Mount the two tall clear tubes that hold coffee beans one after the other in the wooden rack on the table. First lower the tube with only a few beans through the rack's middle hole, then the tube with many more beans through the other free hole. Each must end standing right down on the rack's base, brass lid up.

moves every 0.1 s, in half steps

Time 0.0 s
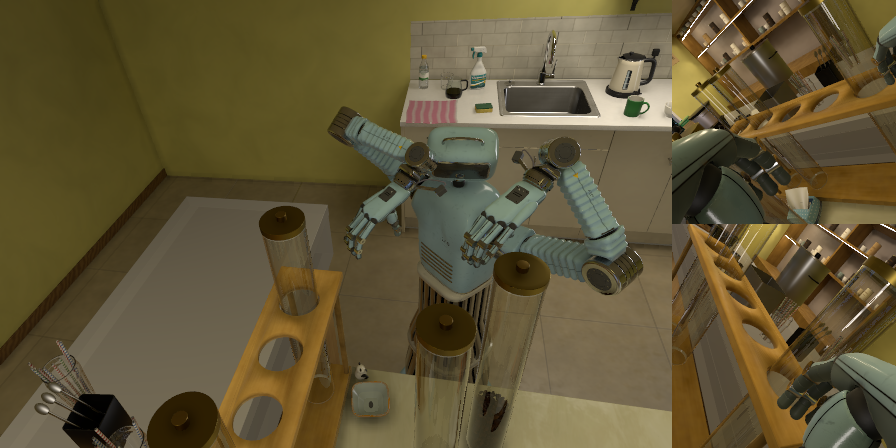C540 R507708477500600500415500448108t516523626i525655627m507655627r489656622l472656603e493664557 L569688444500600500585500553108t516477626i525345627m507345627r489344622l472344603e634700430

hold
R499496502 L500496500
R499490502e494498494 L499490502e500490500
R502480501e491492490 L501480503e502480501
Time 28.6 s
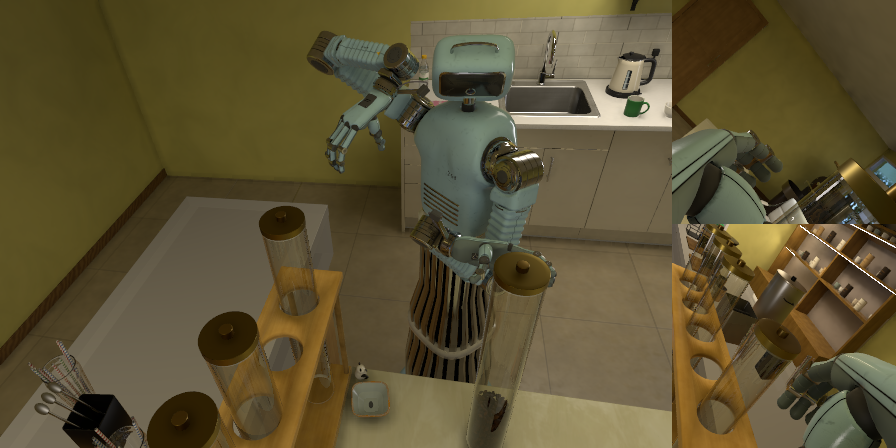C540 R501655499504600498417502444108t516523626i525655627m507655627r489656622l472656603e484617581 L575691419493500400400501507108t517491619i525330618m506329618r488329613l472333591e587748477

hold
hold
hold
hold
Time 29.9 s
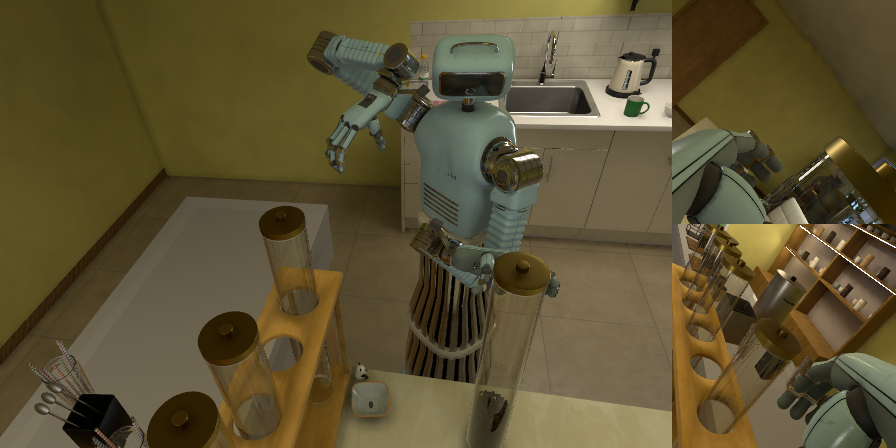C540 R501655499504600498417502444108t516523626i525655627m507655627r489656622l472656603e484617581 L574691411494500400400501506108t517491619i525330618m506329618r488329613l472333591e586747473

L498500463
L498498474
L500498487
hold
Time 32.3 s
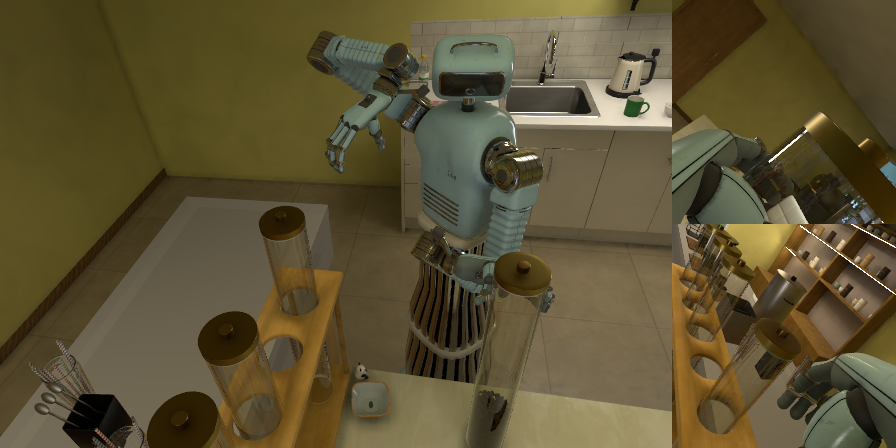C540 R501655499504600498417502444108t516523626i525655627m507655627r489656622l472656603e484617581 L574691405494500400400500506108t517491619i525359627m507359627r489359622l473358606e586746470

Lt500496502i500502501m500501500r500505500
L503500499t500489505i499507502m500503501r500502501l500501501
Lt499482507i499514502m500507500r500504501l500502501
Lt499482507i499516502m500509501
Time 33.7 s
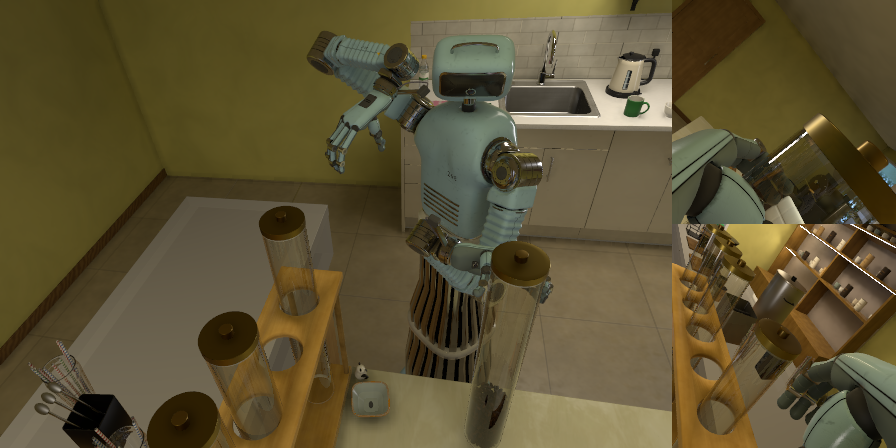C540 R501655499504600498417502444108t516523626i525655627m507655627r489656622l472656603e484617581 L570678403493500400400500507108t514484623i524360628m506359628r488359623l472358606e574741462

L467402491500504500500e421448452
L463398490499504502500e411442464
L460396493499506502500e410436472
L458398494500508500500e421430471
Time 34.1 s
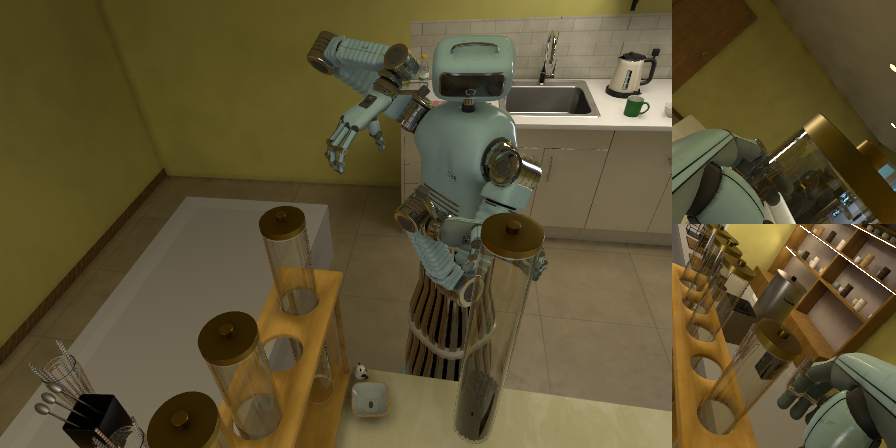C540 R501655499504600499417502444108t516523626i525655627m507655627r489656622l472656603e484617581 L563660400491501400400500509108t515484623i524360628m506359628r488359623l472359606e555727454

L453400495498512499500e433426473
L449404495498514499500t501489503e437424481
L444410498500518500500e440428490
L435416499500524500500e445432501
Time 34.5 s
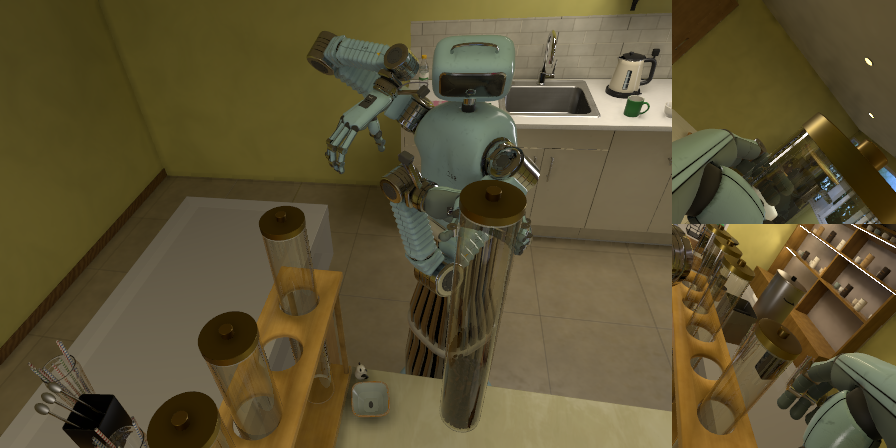C540 R501655499504600499417502444108t516523626i525655627m507655627r489656622l472656603e484617581 L550638398480500402402501520108t515485622i524360628m506359628r488359623l472359606e541711450

L429422504499530502500e451438507
L428424507499534502500
L430422508499534502500
L432420507500532500500
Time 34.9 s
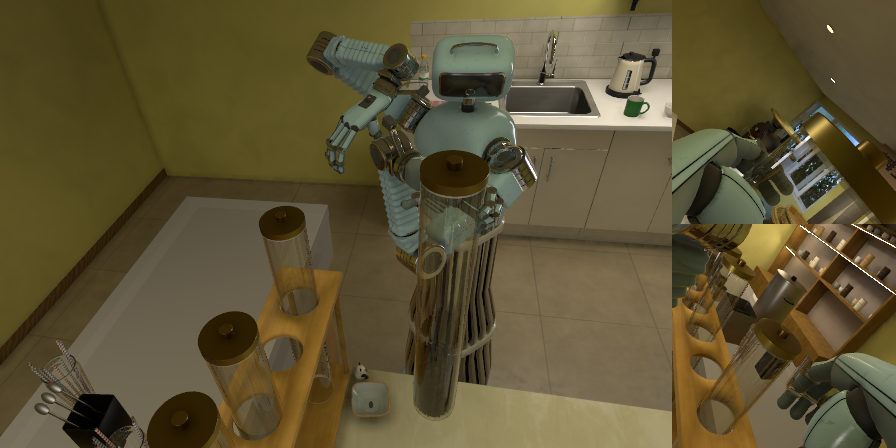C540 R500655499504600499417502444108t516523626i525655627m507655627r489656622l472656603e484617581 L532621399458500409409500542108t515485622i524360628m506359628r488359623l472359606e531696452

L436418508500532500500t501490504
L438414509500532500500
L440414509500532500500
L440412509500530500500
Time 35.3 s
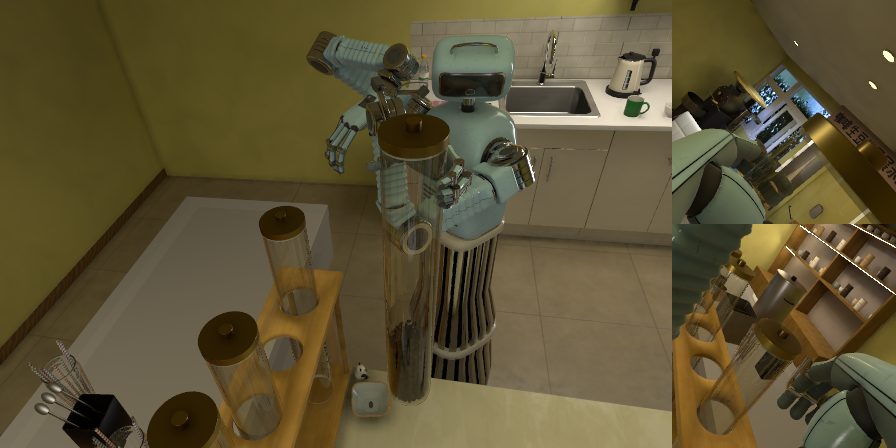C540 R500655499504600499417502444108t516523626i525655627m507655627r489656622l472656603e484617581 L517604400438500421421500562108t515485623i524361628m506360628r488360623l472360607e523679456

L442412508500530500500e485420514
Re501498503 L445414507500530500500e492422510
L449420508499526502500
L455428508499524502500
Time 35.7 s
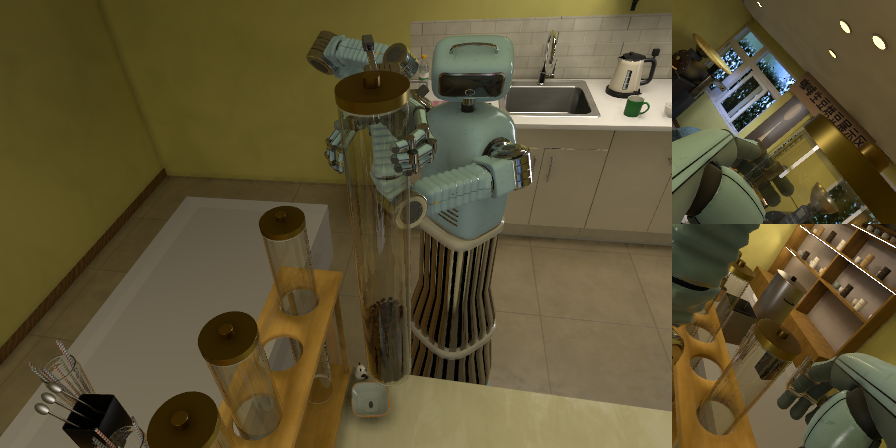C540 R500655499504600498417502444108t516523626i525655627m507655627r489656622l472656603e484617581 L503586401423500436436500577108t515486622i524361629m506361628r488360623l472360607e521662460

L460444508500522500500e506452502
L468454508500516500500e506458500
L483472507500510500500e503476503
Le502494501
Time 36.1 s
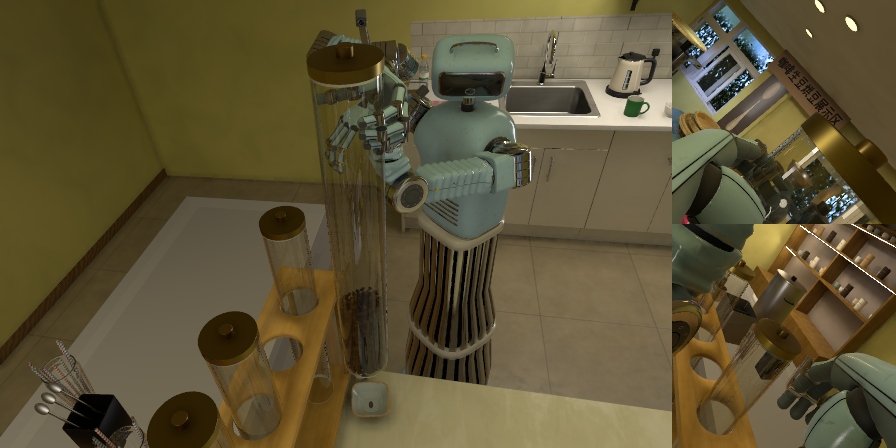C540 R500655499504600498417502444108t516523626i525655627m507655627r489656622l472656603e484617581 L495578403416500446446500584108t515486622i524361629m506361628r488361623l472360607e522653460

hold
hold
L488476504499506497500e509482492
L466460506499514497500e509464499
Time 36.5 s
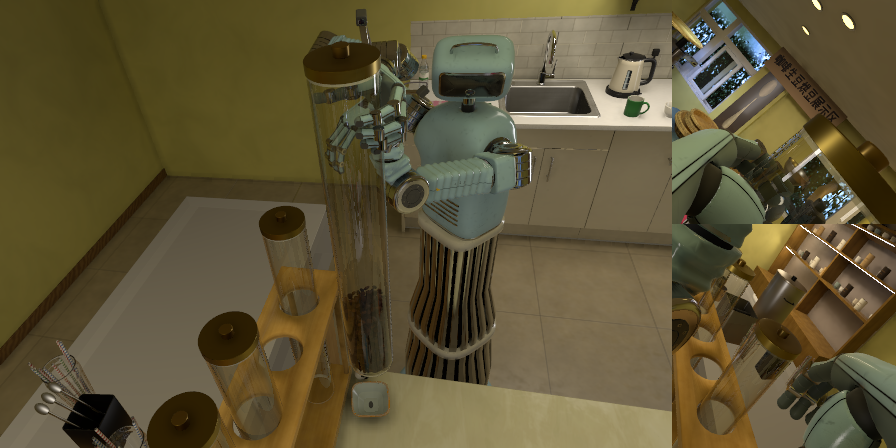C540 R500655499504600498417503444108t516523626i525655627m507655627r489656622l472656603e484617581 L494576403415500448448501585108t515486622i524361629m505361628r488361623l472360607e522653460

L451450509499520497500t501490503m501508500l500503501e507456511
L437450513497526497500e508456513
L422454514498528499500
L411460514497530501500
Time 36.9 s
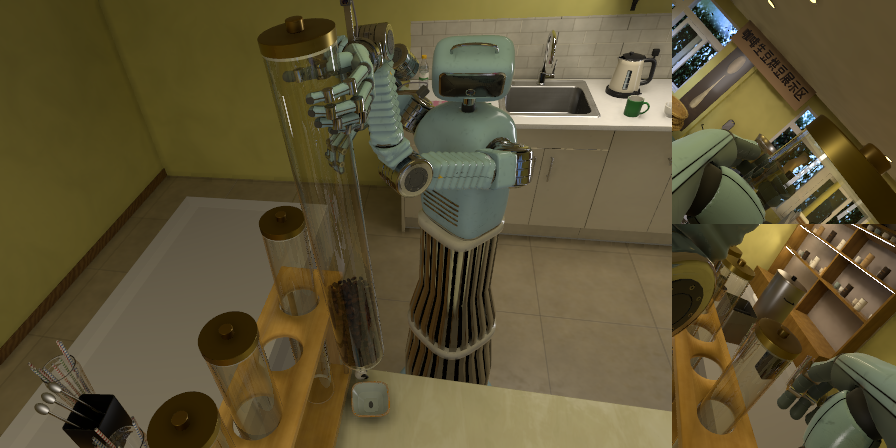C540 R500655499504600499417502444108t516523626i525655627m507655627r489656622l472656603e484617581 L482568404408502461461504592108t515487621i524361629m506361628r488360623l472360606e524642462

L406474517499530502500e509464510
L408486518500528500500e509470510
L416498516500522500500e507480511
L429504516500518500500e504486512
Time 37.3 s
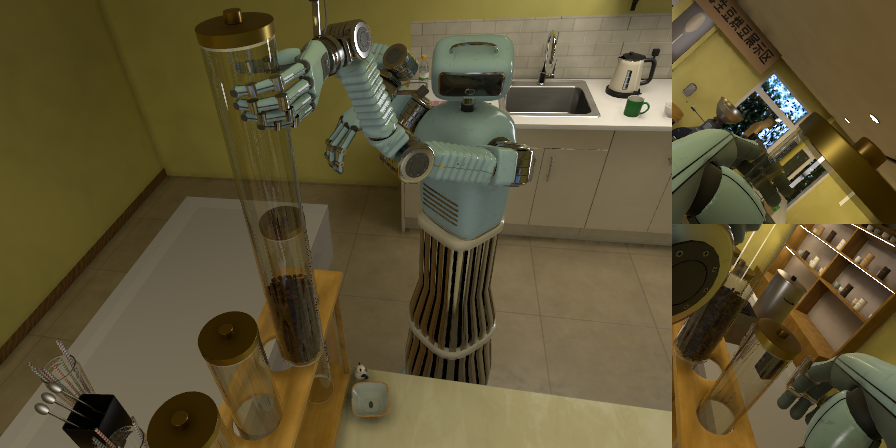C540 R500655499504600498417502444108t516523626i525655627m507655627r489656622l472656603e484617581 L460565408402501482482504598108t515487621i524361629m506361628r488361623l471361607e525636465

L444506515500516500500e503490509
L456506513500512500500e504492508
L469506511500508500500t502490504e503494505
L478502509500506500500e503496505
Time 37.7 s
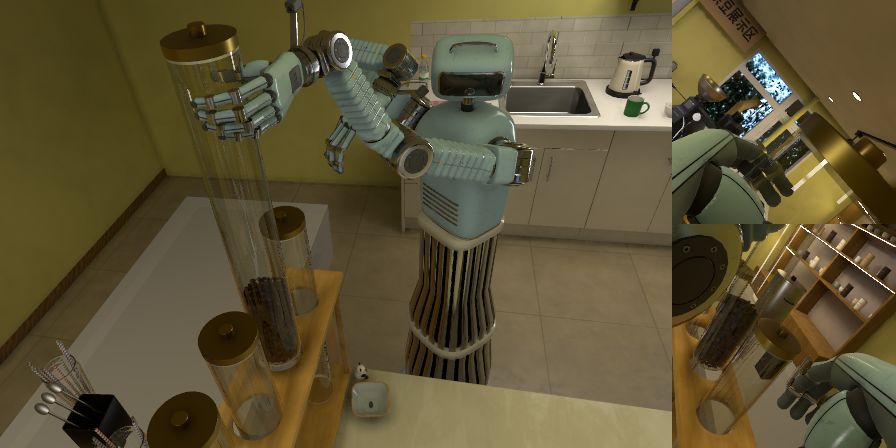C540 R500655499504600498417503444108t516523626i525655627m507655627r489656622l472656603e484617581 L445568410400501493493504600108t515487621i524361629m506361628r488361623l472361607e525635466

L487500508498506499500e503496503
L494496506
L499496504
L503492505500500500500
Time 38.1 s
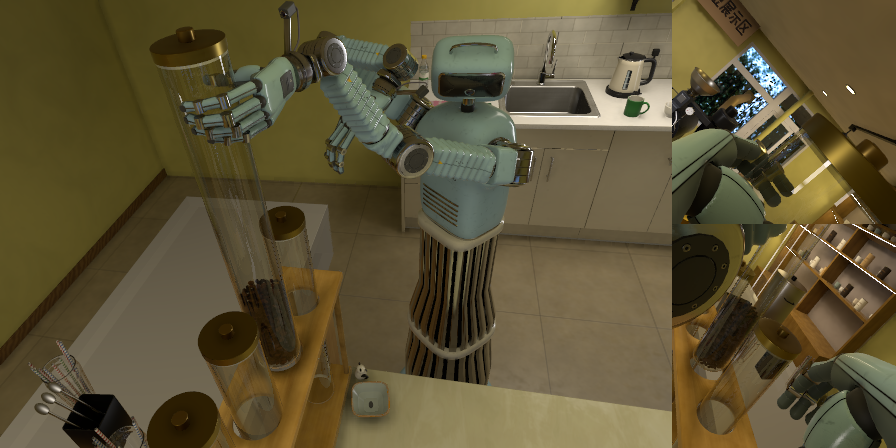C540 R500655499504600499417503444108t516523626i525655627m507655627r489656622l472656603e484617581 L442570411400501495495504600108t516487622i524361629m506361628r488361623l472361607e525635466

hold
hold
hold
L507492504
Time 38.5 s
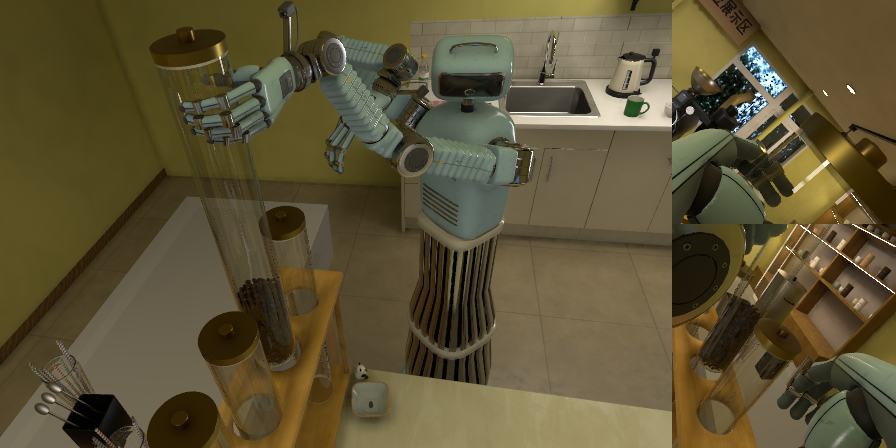C540 R500655499504600498417503444108t516523626i525655627m507655627r489656622l472656603e484617581 L442570411400501495495504600108t516487622i524361629m506361628r488361623l472361607e525634467

hold
L511492506
L512490508
hold
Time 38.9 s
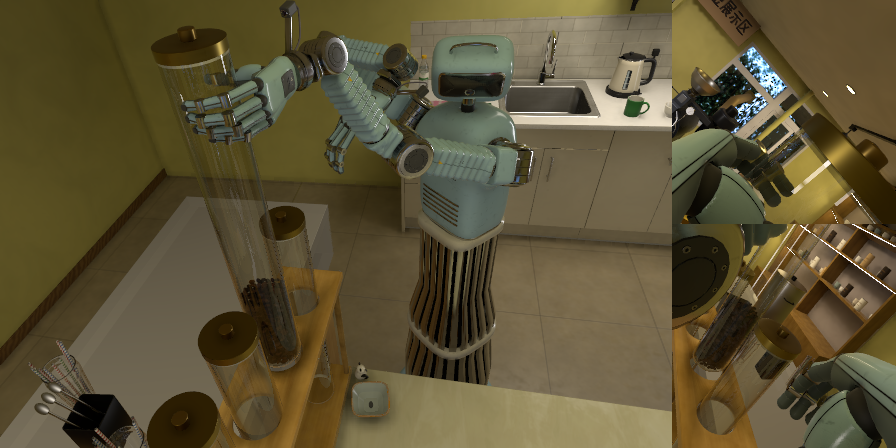C540 R500655499504600499417503444108t516523626i525655627m507655627r489656622l472656603e484617581 L442569411400501495495504600108t516487622i524361629m506361628r488361623l472361607e525635467

hold
hold
hold
L507494504
